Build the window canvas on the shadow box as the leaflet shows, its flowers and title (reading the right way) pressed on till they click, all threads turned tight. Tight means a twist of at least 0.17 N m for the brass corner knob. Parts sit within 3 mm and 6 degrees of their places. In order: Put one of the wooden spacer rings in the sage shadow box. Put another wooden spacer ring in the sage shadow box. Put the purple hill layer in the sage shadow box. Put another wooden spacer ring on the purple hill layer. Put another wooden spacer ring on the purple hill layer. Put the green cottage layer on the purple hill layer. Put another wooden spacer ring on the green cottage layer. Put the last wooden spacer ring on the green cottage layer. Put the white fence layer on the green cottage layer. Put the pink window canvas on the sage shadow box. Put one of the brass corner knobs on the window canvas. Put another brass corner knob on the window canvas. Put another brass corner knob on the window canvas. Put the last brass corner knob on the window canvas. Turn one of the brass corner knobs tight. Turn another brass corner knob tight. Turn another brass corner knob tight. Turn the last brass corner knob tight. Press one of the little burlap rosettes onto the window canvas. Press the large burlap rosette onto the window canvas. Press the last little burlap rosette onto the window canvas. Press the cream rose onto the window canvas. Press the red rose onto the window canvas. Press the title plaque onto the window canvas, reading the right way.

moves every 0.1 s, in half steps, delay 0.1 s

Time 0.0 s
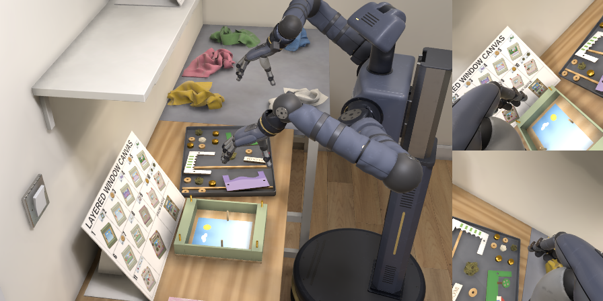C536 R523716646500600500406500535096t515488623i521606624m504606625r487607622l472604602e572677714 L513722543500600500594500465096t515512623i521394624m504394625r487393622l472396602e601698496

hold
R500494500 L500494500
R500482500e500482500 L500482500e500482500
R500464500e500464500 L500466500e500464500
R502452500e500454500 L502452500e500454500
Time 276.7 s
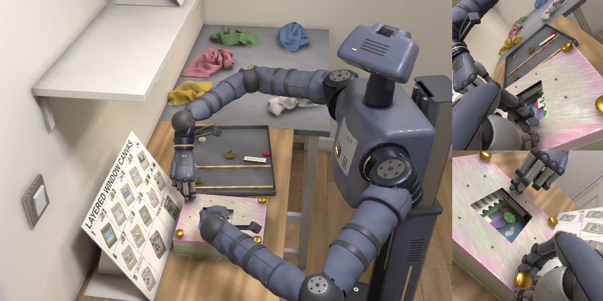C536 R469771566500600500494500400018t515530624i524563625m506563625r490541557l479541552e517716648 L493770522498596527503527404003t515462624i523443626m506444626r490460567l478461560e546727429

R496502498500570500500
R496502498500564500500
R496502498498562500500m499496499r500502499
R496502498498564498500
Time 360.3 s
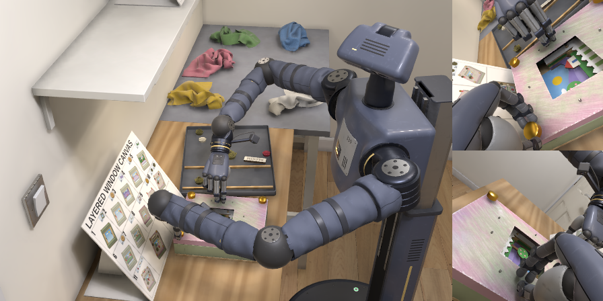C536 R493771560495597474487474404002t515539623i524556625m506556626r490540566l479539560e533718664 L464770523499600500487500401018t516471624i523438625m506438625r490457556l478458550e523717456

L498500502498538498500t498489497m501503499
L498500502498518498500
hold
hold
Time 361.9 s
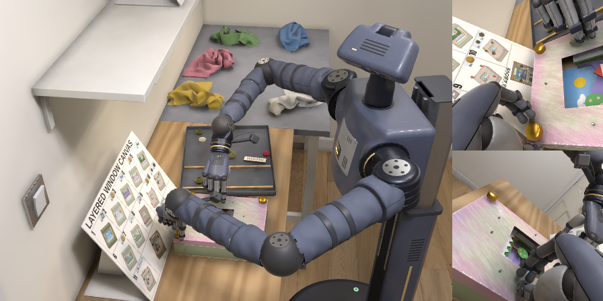C536 R493771560495596474486474404002t515540623i524556625m506556626r490540566l479539560e533718664 L464770523500600500539500408032t514477625i523430626m507429625r490459562l479460556e527714448

L496502502500442498500r500500502
L496502502500442500500r500500502
L498502502500440500500l500500502
L498502500500438500500r500501501
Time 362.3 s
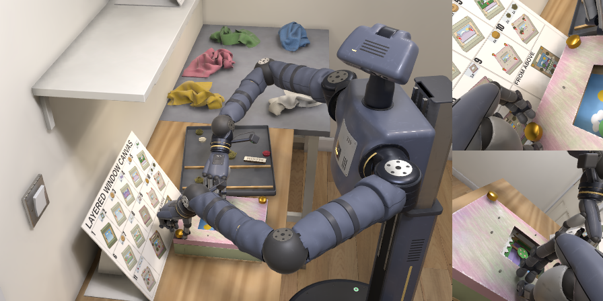C536 R493771560495596474487474404002t515540624i524556625m506556626r490540566l479539560e533718664 L464770524500600499574500433032t514477625i523430626m507429625r490459565l478460557e528708444

L496504500502432500500
Rt500479504 L496504500500426500500l501500501
L496502502500414498500e475502542
Rt500478503 L496502502500406498500
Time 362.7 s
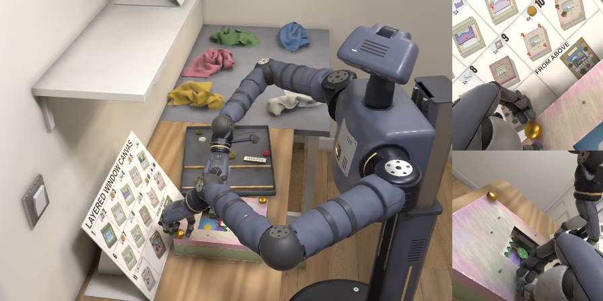C536 R493771560495596474487474404002t515539624i524556625m506556626r490540566l479539560e533718664 L464770523500600500598500478032t514477625i523430626m507429625r490460566l479461559e527708447

L496502502500400500500
L496504502498398500500e466516580
L498506500498404498500
L498506500498418498500
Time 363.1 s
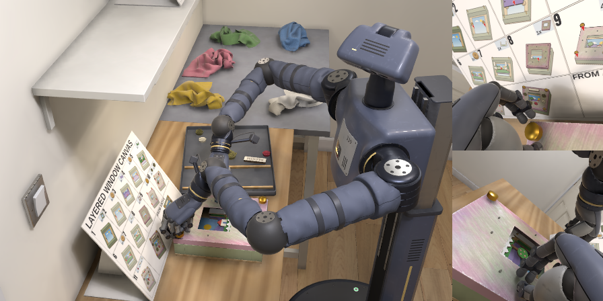C536 R493771560495596474487474404002t515539623i524556625m506556626r490540566l479539560e533718664 L464770523499600501588500548032t514477625i523430626m507429625r490460566l479461560e520710460

L498504500498450498500e486506547
Rt500479504
L498502500498496500500
Rt500480504
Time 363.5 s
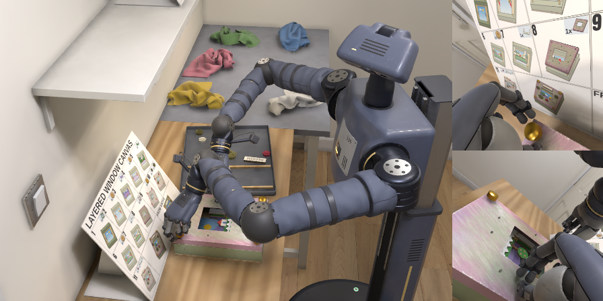C536 R493771560495596474487474404002t515539623i524556625m506556626r490540566l479539560e533718664 L464770523500600500569500572032t514477625i523430626m507429625r490460566l479461560e517712470

hold
hold
Rt500481504 Le504520496
Le508546499
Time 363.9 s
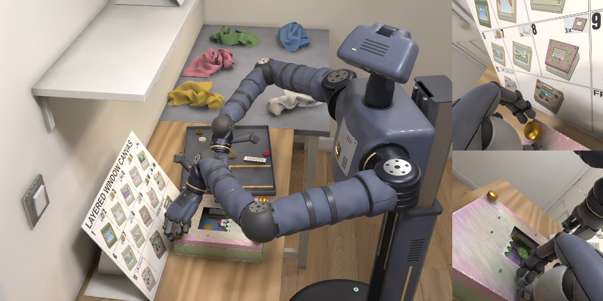C536 R493771560495596474486474404002t515539623i524556625m506556626r490540566l479539560e533718664 L464770523499600500569501572032t514477625i523430626m507429625r490460566l479461560e517712470

Rt500482504 Le510554501
Le512554503
Le512550505
Rt501483504
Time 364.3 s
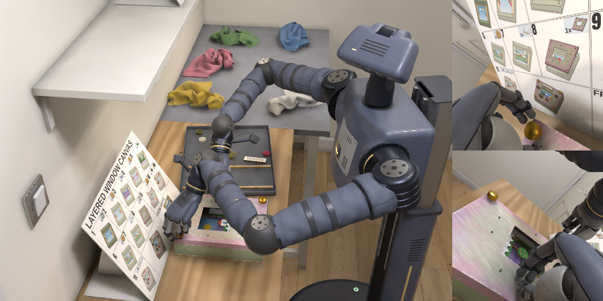C536 R493771560495597474486474404001t515540623i524556625m506556626r490540566l479539560e533718664 L464770523500600500569500572032t514477625i523430626m507429625r490460566l479461560e519722471

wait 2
Lt501498500i500501500m500501500
Rt501483504 Lt501493500i500506500m500505500
hold
Rt501484504 L496502500500502498500t500494500i500506500m500505500
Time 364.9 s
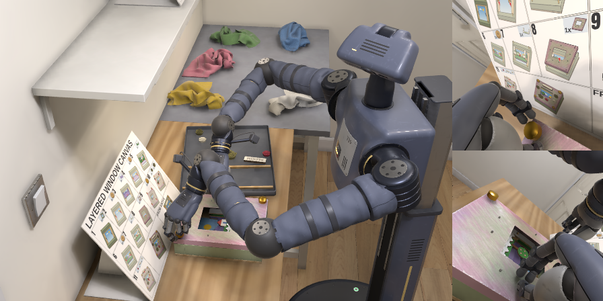C536 R493771560495597474486474404001t515540623i524556625m506556626r490540566l479539560e533718664 L464770524500600500569501572028t515475625i523431626m507431625r490460566l479461560e520726471

Lt500499500i500501500m500501500
L496502498500504500500t500495498i500502499m499502499r500500499l500500499
L498504498500512500500t501491497i500503498m499503498r500500497l500500497
Rt501484504 L498504500500538500500
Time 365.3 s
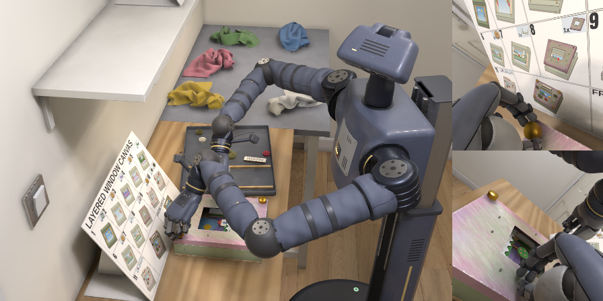C536 R493771560495597474486474404001t515541623i524556625m506556626r490540566l479539560e533718664 L464770524500600500570500571021t515472625i523436626m506435625r490460566l479461559e520726471

L496502498500566500500t500491498i500504499m500503499r500500497l501500497
Rt501484505 L496500498502584500500i499505499m500504499r500500497l501499498
L496500498502592500500t499490497l501499498
L496502498500596500500t500489497i499505499m500504499r500500497l500500498e532482426
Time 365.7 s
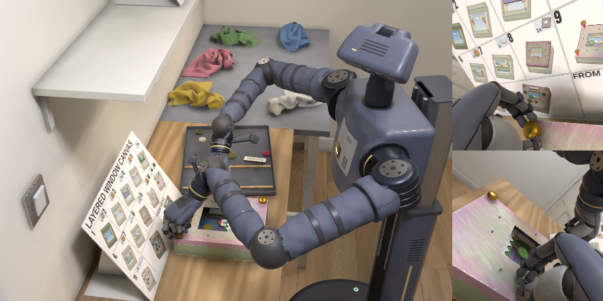C536 R493771560495596474486474404000t515541623i524556625m506556626r490540566l479539560e533718664 L464771524500600500593500536018t516470624i524437625m506436624r490460562l479460556e523725460

L496502500500596500500l500500498
Rt501483503 L496502500502590500500t499489497r500499497l500500498
L494502500502584498500l500499498
Rt501482503 L494500500502576498500
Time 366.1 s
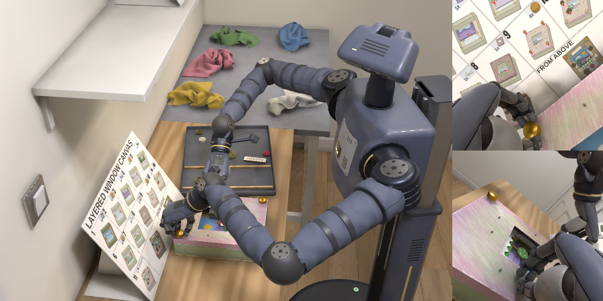C536 R493771560495596474486474404000t515541624i524556625m506556626r490540566l479539560e533718664 L464771524500600499595500469018t516470624i524437625m506436625r490460559l479460553e529722447

Rt501482503 L496500500502570500500r499499498l500499499
Rt501481503 L496502500502566500500
L494502502502564500500
Rt500480504 L494502502502564500500r500498499l500500499
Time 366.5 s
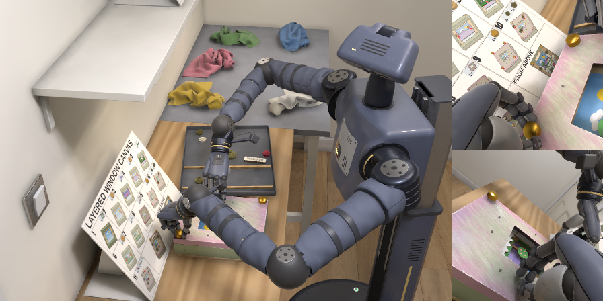C536 R493771560495597474486474404001t515540623i524556625m506556626r490540566l479539560e533718664 L464771523500600499567500425018t516470624i524437625m506436625r490459557l478459552e531720444

L496500502500566500500
L496502502500570498500
Rt500480504 L496502502500572498500
L496502502500572498500
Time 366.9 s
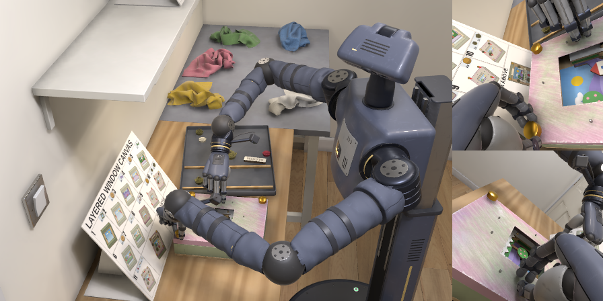C536 R493771560495597474487474404002t515540624i524556625m506556626r490540566l479539560e533718664 L464771523500600500524500403018t516470624i524437625m506437625r490457556l478458551e528722450

L496502502500568498500e469490562
Rt500479503 L498500504500558500500
L498500504500546500500
L498500504500528498500
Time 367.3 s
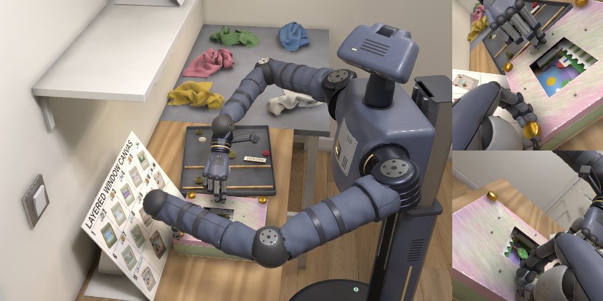C536 R493771560495596474487474404002t515540624i524556625m506556626r490540566l479539560e533718664 L464771523499600500477500403018t516470624i524437625m506437625r490457556l478458551e522721461

Rt500479504
hold
hold
Lt499495498i500503499m500502499
Rt500479504 L498502502498498500500t501500500i500501500m500501500
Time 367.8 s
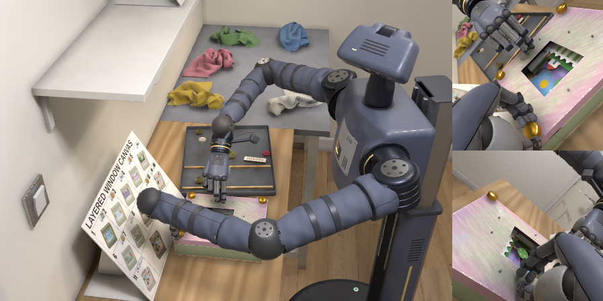C536 R493771560495597474487474404002t515539623i524556625m506556626r490540566l479539560e533718664 L464770523500600501465500406018t516470624i524437625m506437625r490457556l478458551e520721466

L498500502498496500500t500501500i500498500m500498500
Rt500479504 L498500502500490500500t500502500i500497500m500497500
L496500502500476498500t499503500i500495500m500495500
Rt500480504 L496500500500458498500t499504500i500495500m500495500r500501502l500501501
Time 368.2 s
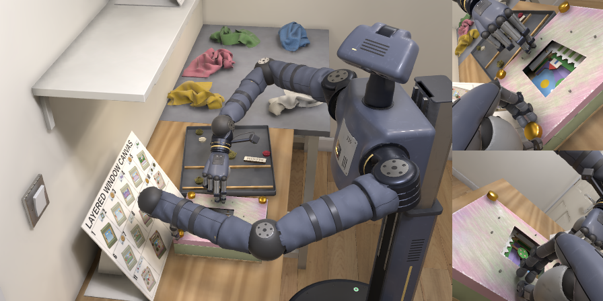C536 R493771560495596474486474404002t515539623i524556625m506556626r490540566l479539560e533718664 L464770524499600500468500405022t516473624i524435625m506435625r490457556l478458551e521721464

L498500500500444500500r500504503l501502505e524502442
L498502498500436500500i500498500r500501505l500501504
L498502498500430500500r500501504l501502504
L498502500502428500500r500499505l501501504
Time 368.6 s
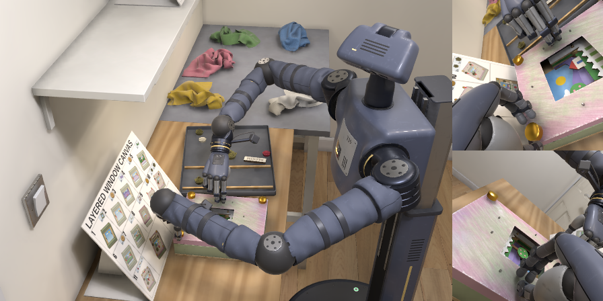C536 R493771560495596474486474404002t515540623i524556625m506556626r490540566l479539560e533718664 L464770524500600499505499400031t515476624i524430625m506430625r490460559l478460554e525722454

L498502502502432500500l501500504
L496502500500434500500r500499503
L496502500500436500500r500500502e507478480
L498502500502438498500l500500501
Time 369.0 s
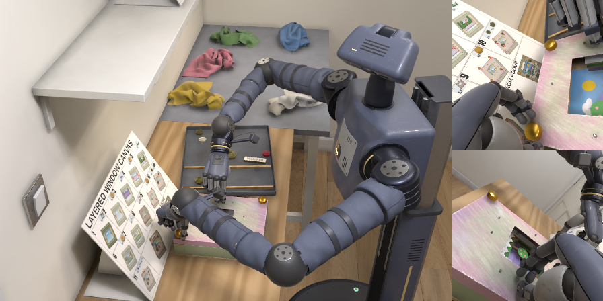C536 R493771560495596474487474404002t515539623i524556625m506556626r490540566l479539560e533718664 L464770523500600499553500415031t515477624i524430625m506430625r490459564l479461559e530720445

L498502502502438498500r500501501
L496502500500436500500r500501501
L496502502500430500500
L498504502500422498500
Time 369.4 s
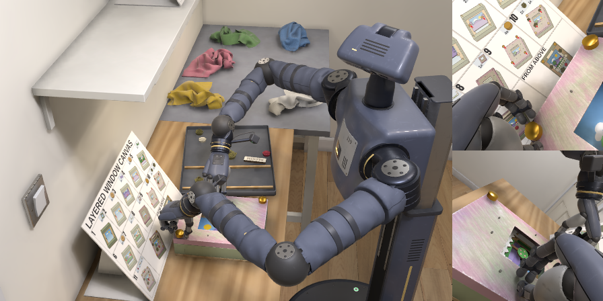C536 R493771560495596474487474404002t515539623i524556625m506556626r490540566l479539560e533718664 L464770523500600500585500448031t515477624i524430625m506430625r490459566l479461560e530718444

L496502502500412498500
L496502500498406500500e467510562
L496504502498402500500
L496504502498402500500
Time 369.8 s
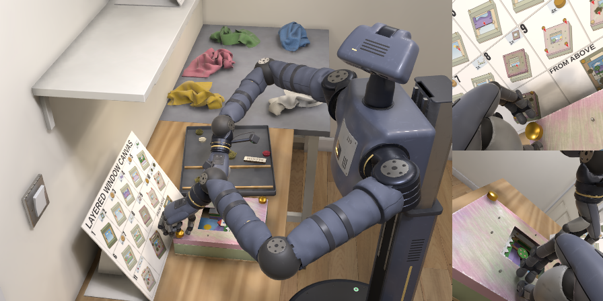C536 R493771560495597474487474404002t515539623i524556625m506556626r490540566l479539560e533718664 L464770523500600501600500507031t515477624i524430625m506430625r490460566l479461560e526721452

L498506500500408498500e472512580
L498506500498420498500
L500504500498452498500
L500504502498482498500
